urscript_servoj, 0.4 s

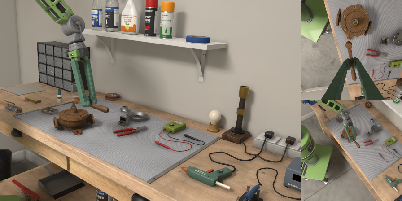R joints -18 29 107 -26 38 83, 646 90 174, 22 -22 -95, 71 70 0, 11. Torso joints 105. Camera 756 -1140 549, 12 95 -28, 99 -11 5
servoj([-0.3055, 0.5111, 1.8762, -0.4622, 0.6585, 1.4501])
rq_move(235)
set_torso([0.105])

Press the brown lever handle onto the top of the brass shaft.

servoj([-0.4416, 0.5267, 1.8489, -0.4480, 0.7245, 1.5888])
rq_move(255)
